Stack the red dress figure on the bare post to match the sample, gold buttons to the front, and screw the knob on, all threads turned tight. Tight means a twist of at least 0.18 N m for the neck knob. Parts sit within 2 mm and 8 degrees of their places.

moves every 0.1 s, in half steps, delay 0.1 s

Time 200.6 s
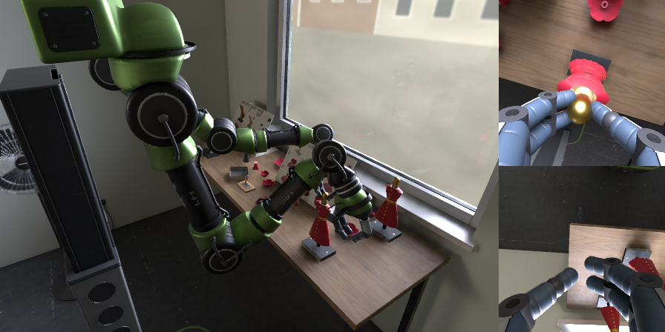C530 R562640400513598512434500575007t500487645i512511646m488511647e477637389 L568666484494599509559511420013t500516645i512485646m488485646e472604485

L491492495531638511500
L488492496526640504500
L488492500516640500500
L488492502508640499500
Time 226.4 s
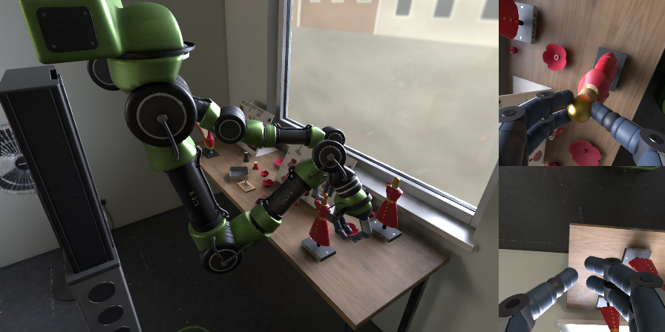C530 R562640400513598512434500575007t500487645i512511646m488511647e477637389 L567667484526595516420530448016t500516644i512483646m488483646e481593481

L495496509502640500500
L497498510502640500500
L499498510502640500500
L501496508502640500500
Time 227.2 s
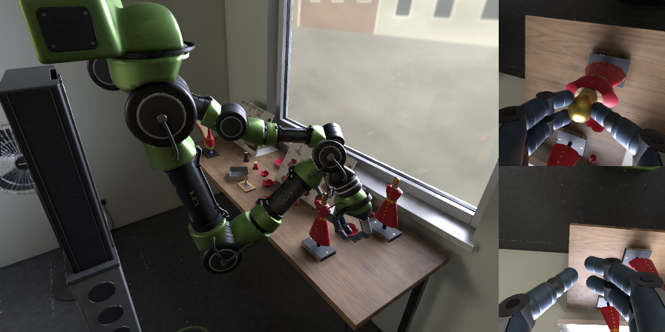C530 R562640400513598512434500575007t500487645i512511646m488511647e477637389 L567667485514595473454530583016t500517644i512483646m488483646e482590482

L504498501500640498500
L504498499500640498500
L505498497500640498500
L503496494500640498500
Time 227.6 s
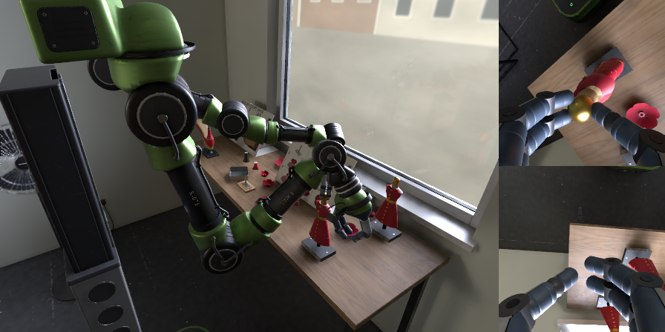C530 R562640400513598512434500575007t500487645i512511646m488511647e477637389 L567667485490595471530531590016t500516644i512483646m488483646e483588482

L501496494500634498500
L501498494500624498500
L499498496498594498500
L496496497498556498500
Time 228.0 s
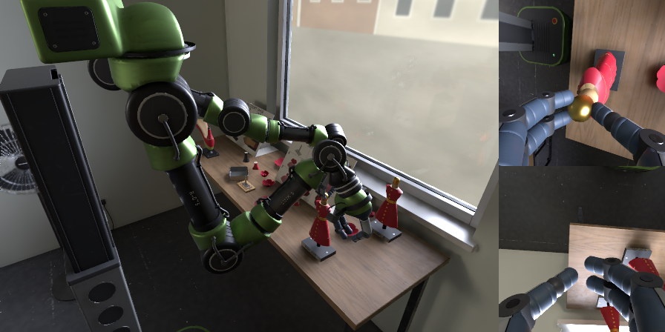C530 R562640400513598512434500575007t500487645i512511646m488511647e477637389 L568667485472595487585531542016t500516644i512483646m488483646e484586481

L496496499
hold
hold
hold
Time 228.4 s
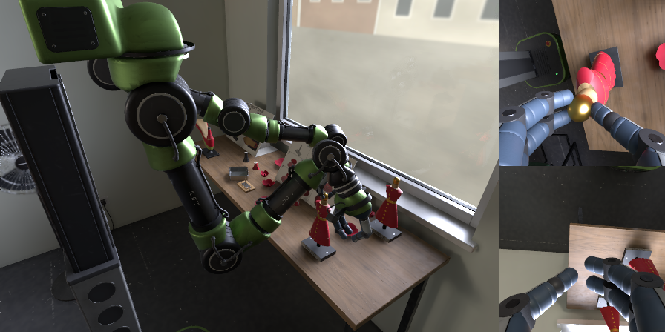C530 R562640400513598512434500575007t500487645i512511646m488511647e477637389 L568667485471595494593530519016t500516644i512482646m488482647e484586481

Lt500495498i500505498m500505498
Lt500498499i500502499m500502499
L494496499t500501500i500499500m500499500
Lt500503500i500498500m500498500
Lt500504500i500497500m500497500
Lt500505500i500496500m500496500
Lt500506501i500495500m500496500
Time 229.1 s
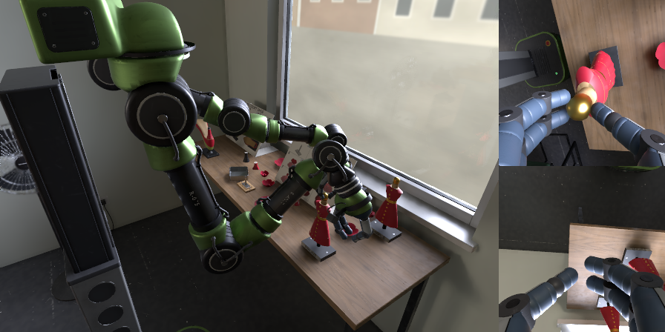C530 R562640400513598512434500575007t500487645i512511646m488511647e477637389 L569667485471595494593530519022t500518644i512479647m488479647e484586481

Lt500505501
Lt500504501i500499500
hold
L494498501500494500500
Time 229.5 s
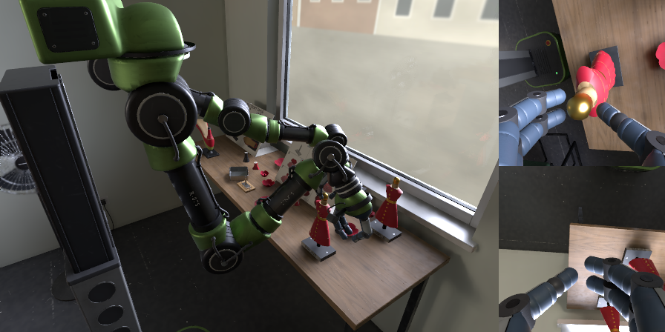C530 R562640400513598512434500575007t500487645i512511646m488511647e477637389 L569667485471595493593530520032t500524645i512475647m488476647e484586481

L492498503500466500500t500501500
L491498505500432500500
L489498505500396500500
L489496506500376500500
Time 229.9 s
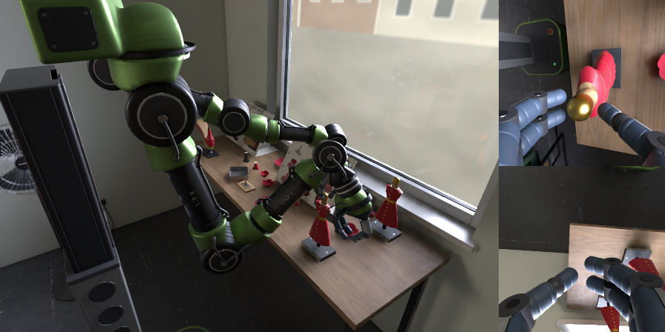C530 R562640400513598512434500575007t500487645i512511646m488511647e477637389 L568667485473595486586531541033t500525645i512475647m488476647e484587481

L487498506502364500500
L489496505502362500500
L488496502502360500500
L488496500502360500500
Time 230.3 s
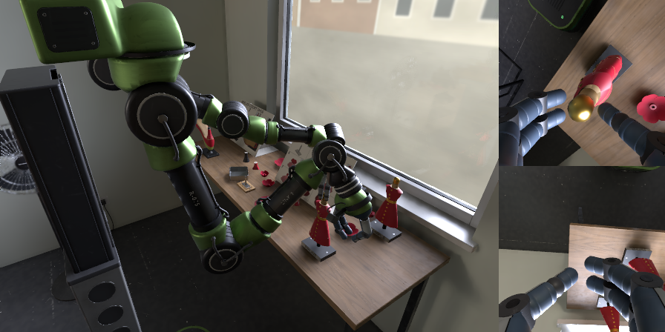C530 R562640400513598512434500575007t500487645i512511646m488511647e477637389 L568667485490595471532531590033t500526645i512475647m488476647e483589482

L486498500502360500500
L488498500502360500500
L488498498500360500500
L488496496500360500500
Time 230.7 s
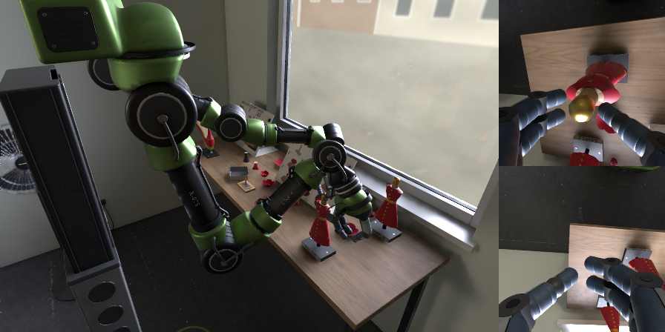C530 R562640400513598512434500575007t500487645i512511646m488511647e477637389 L567667485515595473456530584033t500526645i512475647m488476647e481591481

L488496496500360500500
L491498495500360502500
L493498495500360502500
L495496495500360500500
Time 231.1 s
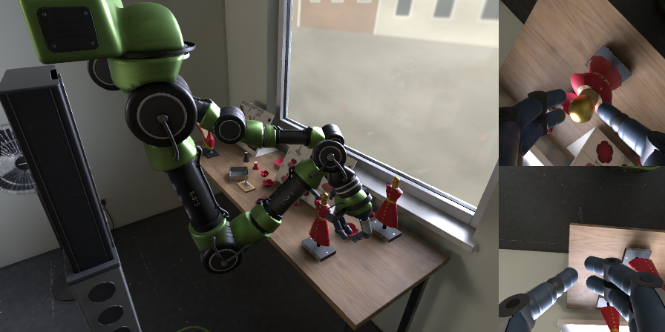C530 R562640400513598512434500575007t500487645i512511646m488511647e477637389 L567667484530595493408531525033t500526645i512475647m488476647e481593481

L493498495500360500500
L495498495498360500500
L497498495498360500500
L499496496498360500500
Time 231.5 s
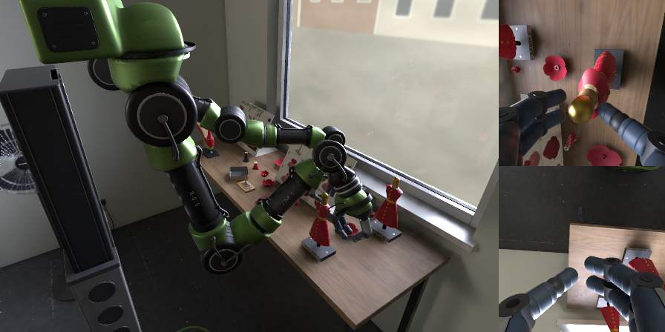C530 R562640400513598512434500575007t500487645i512511646m488511647e477637389 L567667484526595517419531449033t500526645i512475647m488476647e481592480

L501498496498360500500
L502498498498360500500
L502498500500360500500
L502496502500360500500
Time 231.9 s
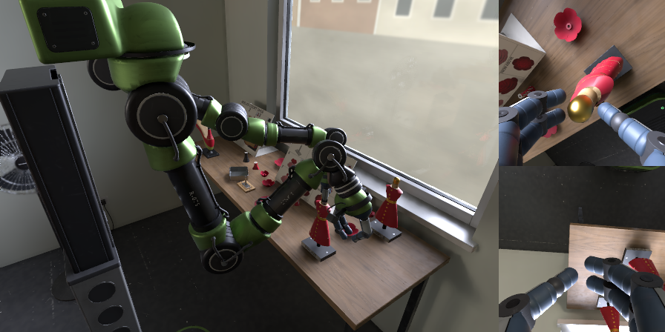C530 R562640400513598512434500575007t500487645i512511646m488511647e477637389 L567667484505595530482530406033t500526645i512475647m488476647e482590480

L502496502500360498500
L502496502500362498500m500501500
L502498502500372498500t500494499i500504499m500505499
L500498502498388498500t500497500i500503500m500504500
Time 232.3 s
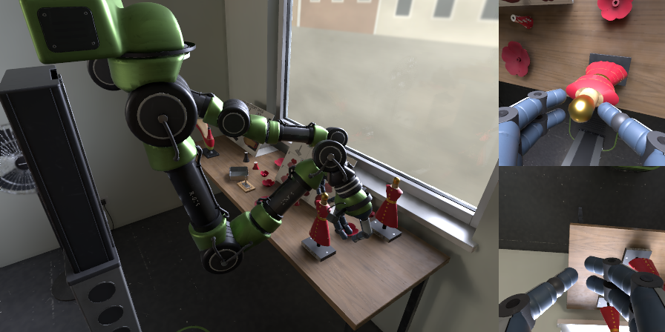C530 R562640400513598512434500575007t500487645i512511646m488511647e477637389 L568667484481595525556531423033t500525645i512475647m488476647e484587481

L498498502498426498500t500489500i500511500m500511500
L496498501500462498500t500490500i500511500m500510500
Lt500497499i500502499m500503499
Lt500493496i500505497m500508496
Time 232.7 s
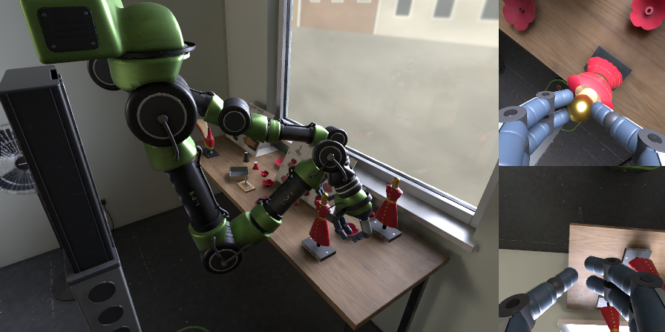C530 R562640400513598512434500575007t500487645i512511646m488511647e477637389 L568667484473595514583530453017t500517646i512483647m488482648e484586481

Lt500485491i500511494m500514493
L496496499t500481491i500514494m500516493
Lt500481491i500515494m500518493
Lt500482492
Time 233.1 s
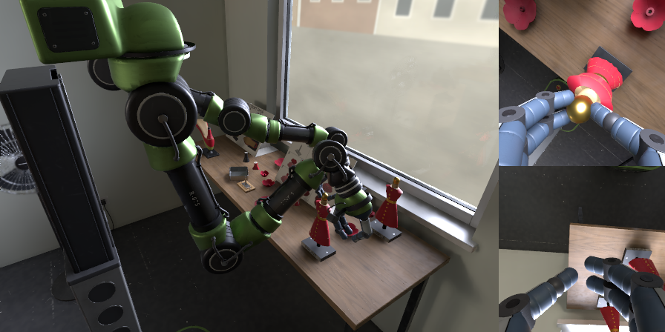C530 R562640400513598512434500575007t500487645i512511646m488511647e477637389 L568667484473595515583531453015t500515643i512484645m488483646e484586481

hold
hold
L494494499500534500500
L492494497500570500500
L490494497500606500500
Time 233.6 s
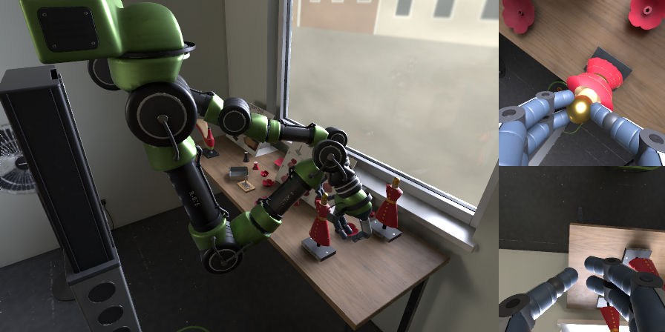C530 R562640400513598512434500575007t500487645i512511646m488511647e477637389 L568667484475595517578531446014t500515643i512484645m488483646e484586481

L488494496498626500500
L486494496498636500500
L486494498498640500500
L486494500498642500500
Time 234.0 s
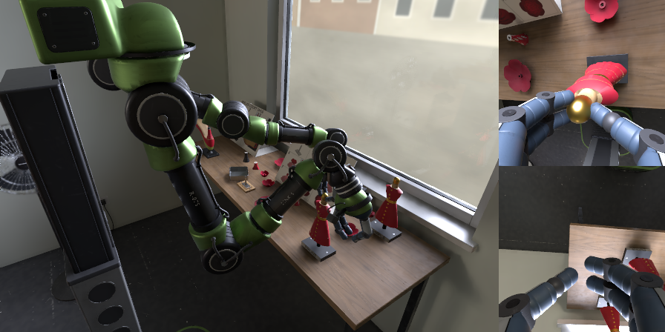C530 R562640400513598512434500575007t500487645i512511646m488511647e477637389 L568667484492595530524531408014t500515643i512484645m488483646e483588481

L486494502500642500500
L487494504500642502500
L487494504500642502500
L489494506500642502500
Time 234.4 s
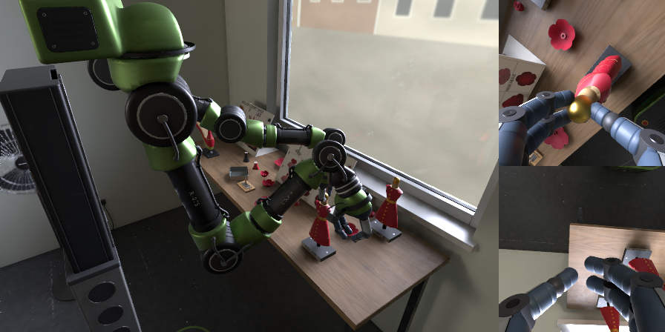C530 R562640400513598512434500575007t500487645i512511646m488511647e477637389 L567667484517595526448531420014t500515643i512484645m488483646e481592480

L491494507500642502500
L493494509500640502500
L493494509502640500500
L495494509502640500500
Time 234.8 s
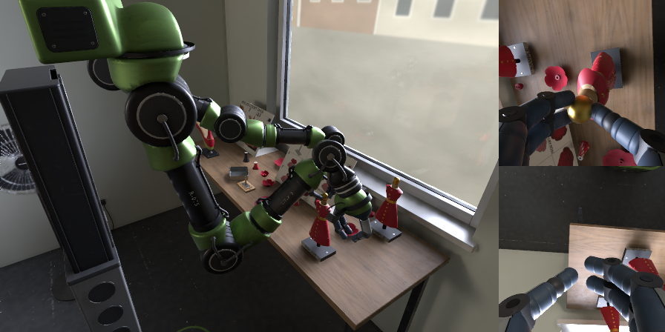C530 R562640400513598512434500575007t500487645i512511646m488511647e477637389 L567667484530595505406530484014t500516644i512484645m488484646e481592481

L497494510502642500500
L499494508502642500500
L501494508502642500500
L501494506502642500500
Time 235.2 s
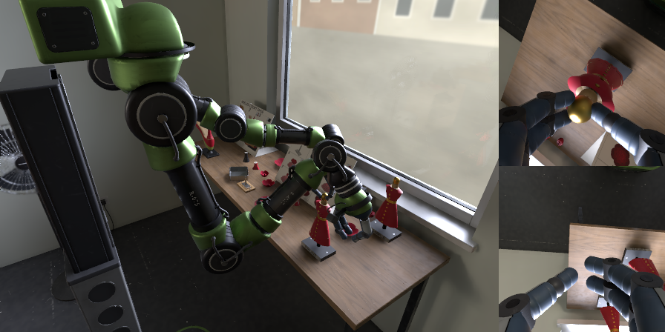C530 R562640400513598512434500575007t500487645i512511646m488511647e477637389 L567667485524595481424531558014t500516644i512484645m488484646e481592481

L503494505502642500500
L503494505500642498500
L504494503500640498500
L504494501500640498500
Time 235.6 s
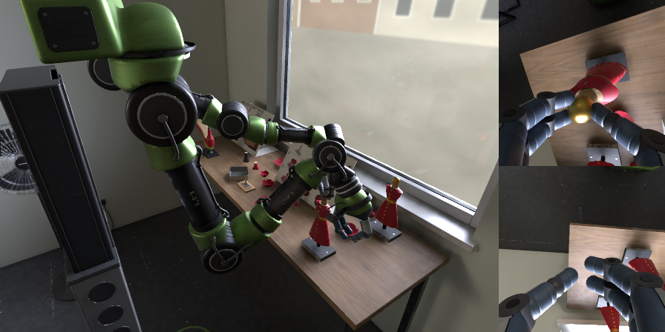C530 R562640400513598512434500575007t500487645i512511646m488511647e477637389 L567667485502595469492531595014t500516644i512484645m488484646e483589482

L504494499500640498500
L503494496500640498500
L503494496500638498500
L501494494498630498500
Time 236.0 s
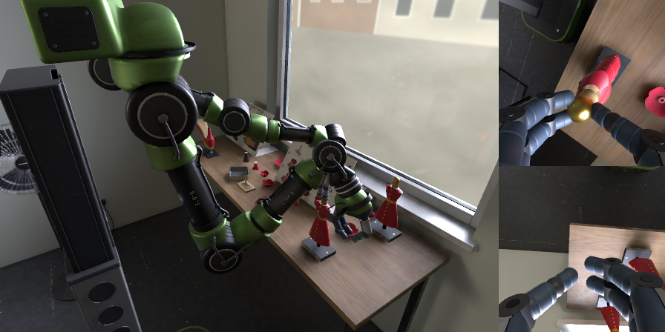C530 R562640400513598512434500575007t500487645i512511646m488511647e477637389 L568667485479595478563531571014t500516644i512484646m488485646e484587481

L499494496498614498500
L496494497498576498500t500482492i500517493
L496494499498540498500
hold
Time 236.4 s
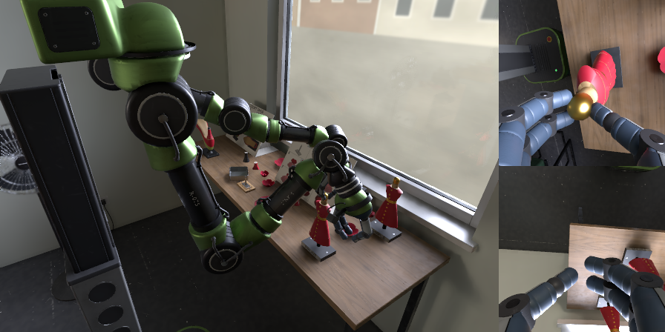C530 R562640400513598512434500575007t500487645i512511646m488511647e477637389 L568667484470595493592531523014t500515643i512481646m488486646e485586481

Lt500483493i500520492m500513495
hold
hold
Lt500491497i500511496m500507497
Lt500501500i500501500m500501500
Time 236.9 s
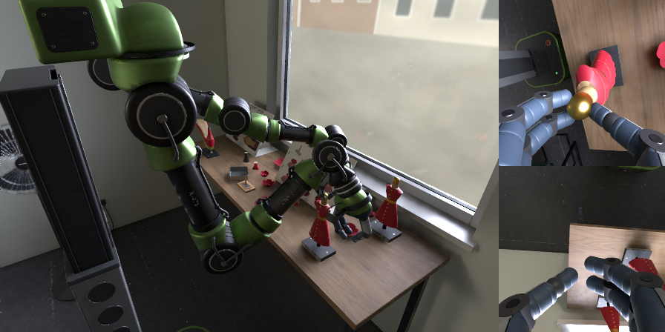C530 R562640400513598512434500575007t500487645i512511646m488511647e477637389 L569667484471595493593530519014t500515643i512481647m488486646e485585481

Lt500502500i500499500m500499500
Lt500503500i500498500m500498500
Lt500504500i500497499m500497499
Lt500509500i500493499m500490499
Lt500510501i500491499m500486499
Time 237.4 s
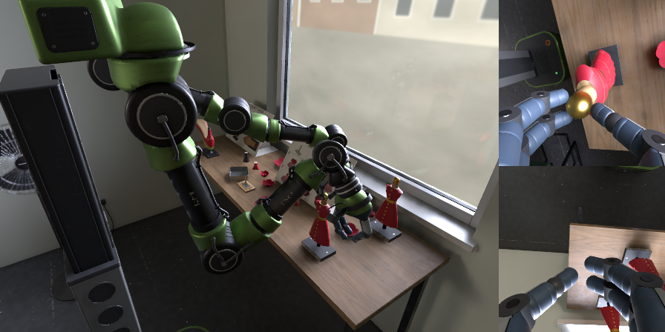C530 R562640400513598512434500575007t500487645i512511646m488511647e477637389 L569667484471595493593530519021t500518644i512477647m488483646e485585481

Lt500509502i500495500m500486500
Lm500493500
Lt500503501m500499501
L492488499t500506500i500497500m500498501
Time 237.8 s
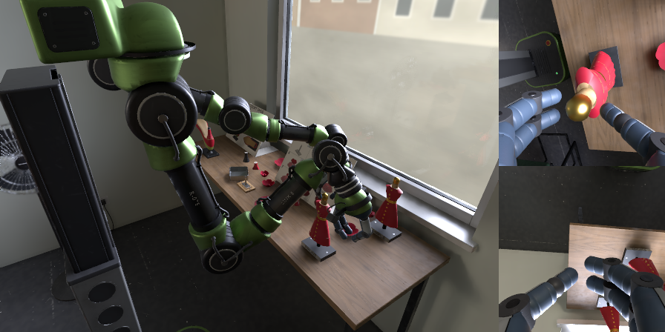C530 R562640400513598512434500575007t500487645i512511646m488511647e477637389 L569667485470595493593530520041t500528645i512470646m488469646e485585481

L490474499
L488456500500496500500t500509500i500492500m500493500
L482440501500488500500
L464428501500480500500
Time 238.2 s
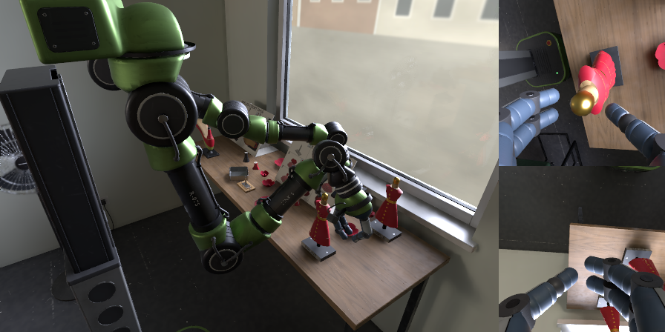C530 R562640400513598512434500575007t500487645i512511646m488511647e477637389 L568664485470595493593530520050t500534645i512467646m488467647e482590481

L437422499500474500500
L406428494500470500500
L378442492500470502500
L384460493500476502500
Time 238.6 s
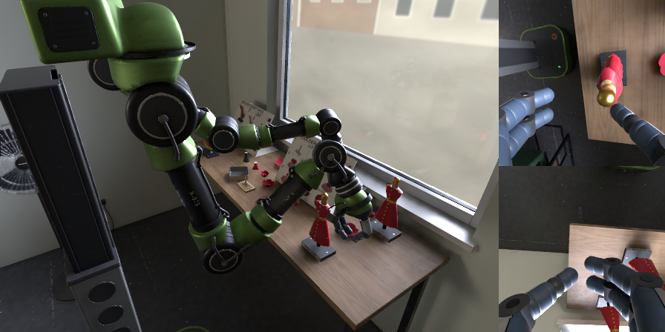C530 R562640400513598512434500575007t500487645i512511646m488511647e477637389 L560651484473596490590529532059t500539645i512463646m488462646e473604481

L422480497
L464492499
hold
hold
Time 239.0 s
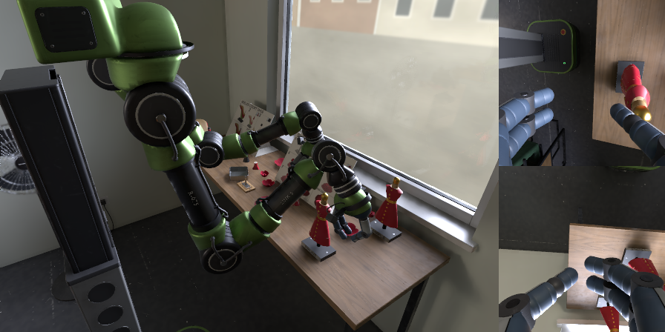C530 R562640400513598512434500575007t500487645i512511646m488511647e477637389 L545646484474596487586529542059t500539645i512463646m488462646e463615480

hold
hold
hold
L504500503500470500500t500499500i500501500m500501500
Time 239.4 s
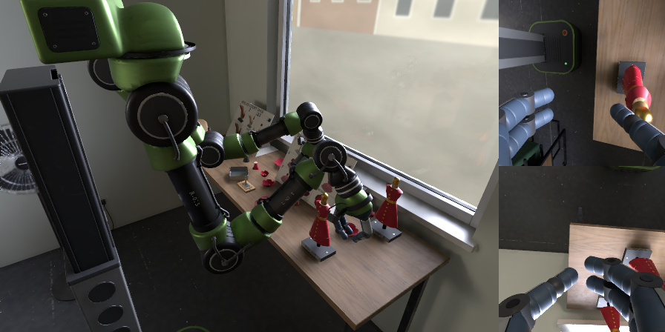C530 R562640400513598512434500575007t500487645i512511646m488511647e477637389 L546647484473595487586530542059t500539645i512463646m488462646e463615480

L513502506500438500500i500500501m500500501
L525504508500406500500t500494499i500504500m500504500
L531506509500390500500t500497500i500503500m500503500
L535506507502382500500t500493499i500506499m500506499
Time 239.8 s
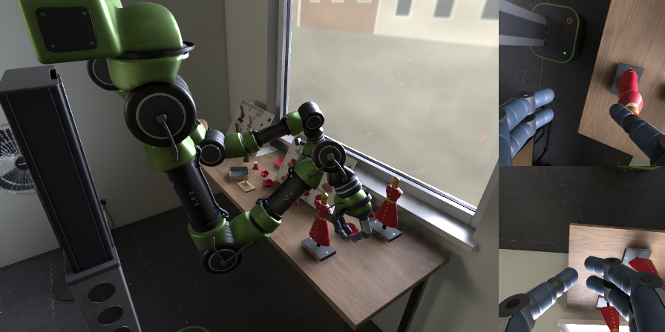C530 R562640400513598512434500575007t500487645i512511646m488511647e477637389 L548647484478595479570531564057t500537645i512463647m488463647e465613481

L535506507502380500500t500499501i500502500m500502500
L536508505502378500500t500495500i500504500m500504500
L536512505502378498500t500500501i500500501m500500501
L538516503502378498500i500501500m500501500
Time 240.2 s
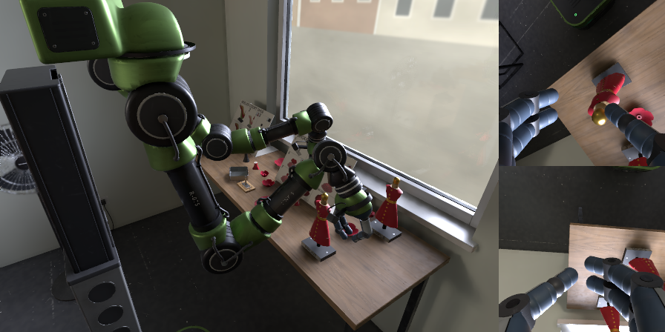C530 R562640400513598512434500575007t500487645i512511646m488511647e477637389 L555649485496595470512531594048t500533645i512468646m488467646e470608481

L536520503501380496500t500499500
L532522501496384483500t500499500i500501500m500502500
L524524501494386471500m500501500
L516526498491384464500i500502500m500502500
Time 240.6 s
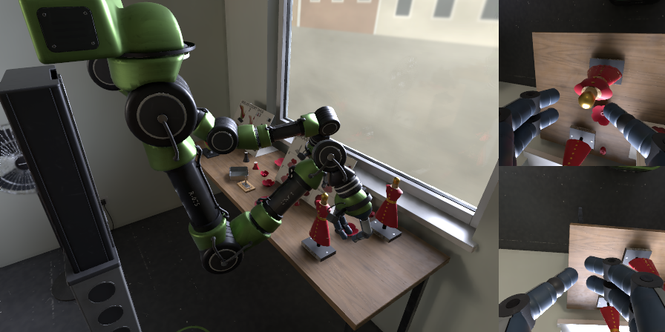C530 R562640400513598512434500575007t500487645i512511646m488511647e477637389 L562652485519595475449532580046t500531646i512468647m488468647e474602481

L508524497485380467500t500499500i500501500m500501500
L505526497481376479500i500502500m500502500
L501528496477376493500i500501500m500501500
L503526496480390511500t500496499i500503499m500503499
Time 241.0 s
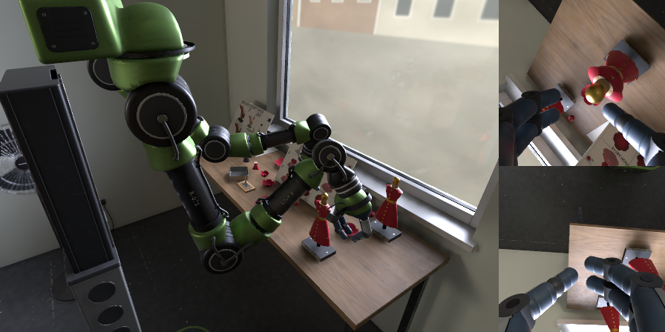C530 R562640400513598512434500575007t500487645i512511646m488511647e477637389 L566657484548587492417548528044t500531646i512470647m488470647e467610480

L503524496484408526500t500499500i500501500m500501500
L504518499489422537500t500499500
L500518498489416531500i500501500m500501500
L498520498493402519500t500499500i500501500m500501500
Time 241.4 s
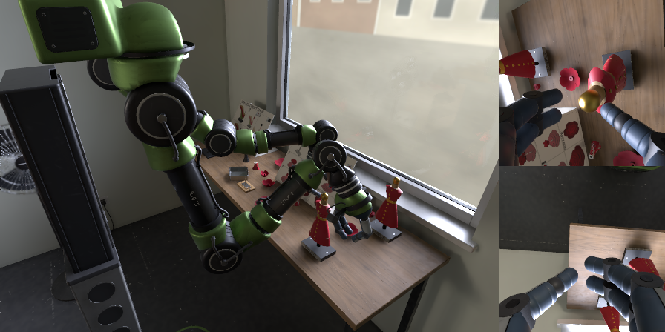C530 R562640400513598512434500575007t500487645i512511646m488511647e477637389 L567662484537592510412538472041t500529645i512471647m488471646e475602480

L494522497497394508500t500497500i500502500m500502500
L495520495498398502500t500489497i500508498m500507498
L496514497498422500500t500492500i500508500m500508500
L496508499498456500500t500489500i500511500m500511500
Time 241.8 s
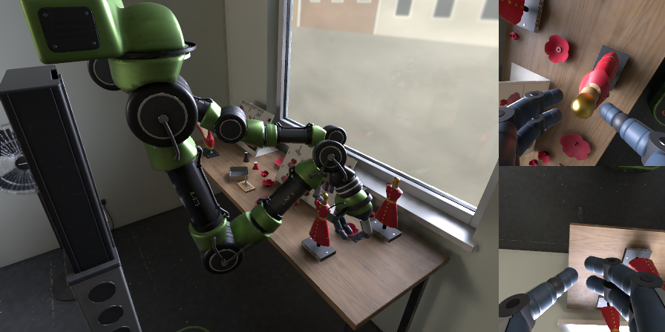C530 R562640400513598512434500575007t500487645i512511646m488511647e477637389 L567666484519595524439530426035t500525645i512474646m488474646e481592480

Lt500491501i500510501m500510501
Lt500499500i500504500m500504500
Lt500494497i500504498m500504498
Lt500485492i500510495m500510495
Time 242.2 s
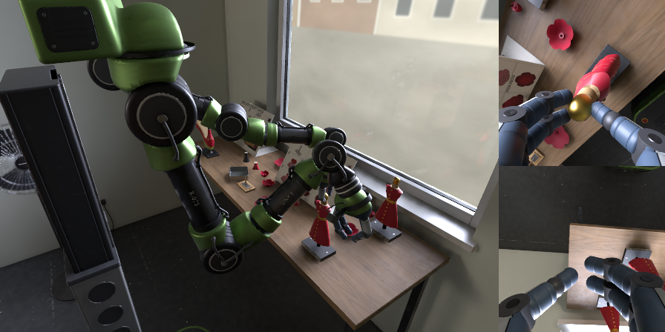C530 R562640400513598512434500575007t500487645i512511646m488511647e477637389 L567667484514595526455530416019t500518646i512482647m488482647e482590481

Lt500479489i500515493m500515493
hold
Lt500480491i500516494m500516494
hold
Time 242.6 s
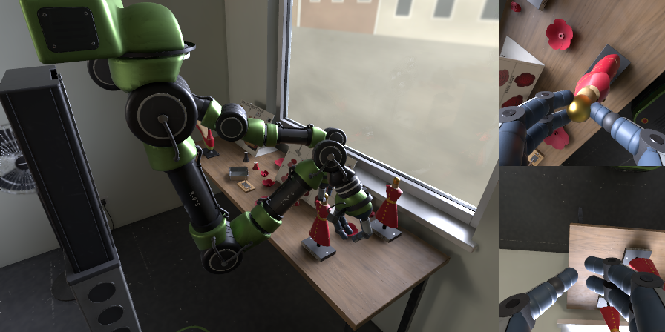C530 R562640400513598512434500575007t500487645i512511646m488511647e477637389 L567667484514596526455530416016t500516644i512483646m488483646e482591481

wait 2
L496494501500504500500
L494494501500534498500
L492494503500568498500
L491496505500604498500
L491496507500626500500
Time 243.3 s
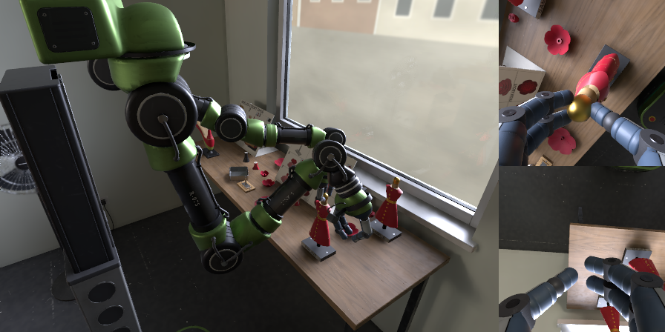C530 R562640400513598512434500575007t500487645i512511646m488511647e477637389 L567667484518595524442530424015t500516644i512483646m488484645e481592481

L493496505500638500500
L495496503500642500500i500518492m500509496
L498496502500642500500i500520492m500506498
L498496498502642500500i500522490m500502499
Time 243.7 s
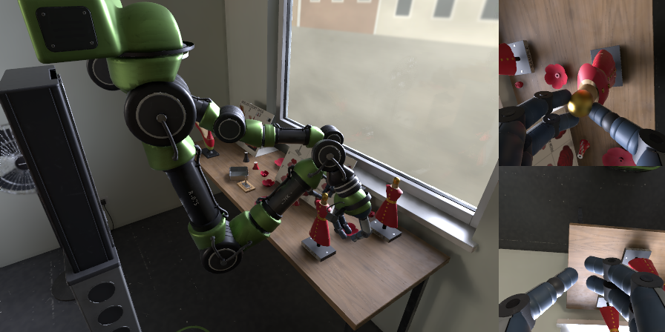C530 R562640401513598512434500575007t500487645i512511646m488511647e477637389 L566667486530595505406530484011t500514643i512480647m488491643e481593482

L500494498502644500500t500483492i500524490m500499501
L499496494502642500500t500482492i500526489
L497496493502634500500i500527488m500495503
L495496491502616500500i500529488m500491505
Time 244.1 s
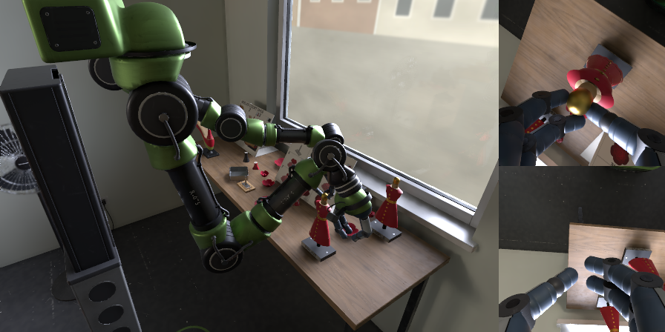C530 R562640401513599512434500575007t500487645i512511646m488511647e477637389 L567667487525595482424531557007t500512643i512479647m488498640e481592482

L493496491502580500500
Li500531486m500486507
L490498488500518500500t500483493i500533485
hold
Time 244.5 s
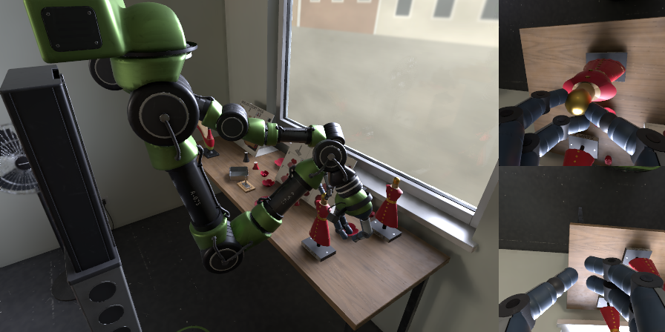C530 R562640400513599512434500575007t500487645i512511646m488511647e477637389 L568667487512595473462530588005t500511642i512477648m488502639e482591482

Li500533484m500483508
hold
Lt500491496i500518494m500492504
Lt500501500i500501500m500500499
Lt500502500i500499500m500498500
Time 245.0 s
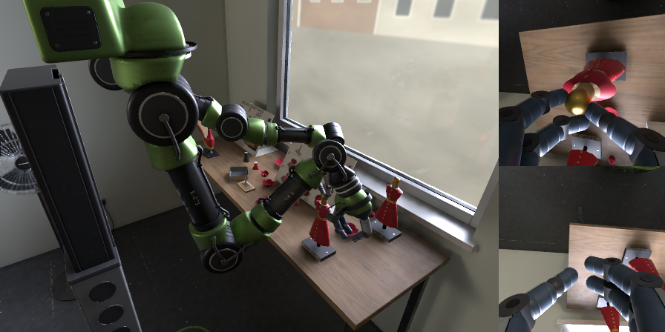C530 R562640400513598512434500575007t500487645i512511646m488511647e477637389 L568667487512595473464530588005t500511643i512477648m488502639e482591482

Lt500502500i500497500m500496501
Lt500502500i500496500m500494502
L489500492t500507500i500493499m500482505
Lt500510501i500498499m500473508
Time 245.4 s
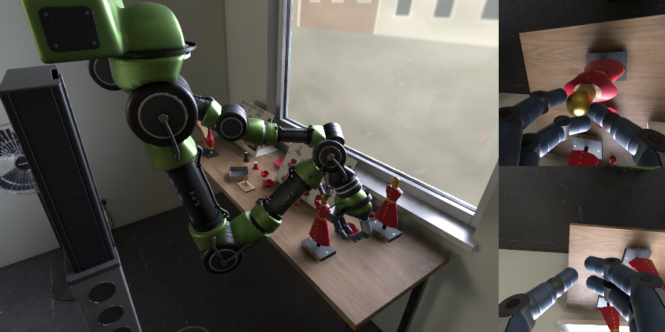C530 R562640400513598512434500575007t500487645i512511646m488511647e477637389 L568667486512595473464530589009t500515644i512475648m488503638e482591482

Lt500510501i500502499m500466509
Lt500505501m500462509
Lm500459509
Lt500492501i500502499m500485509
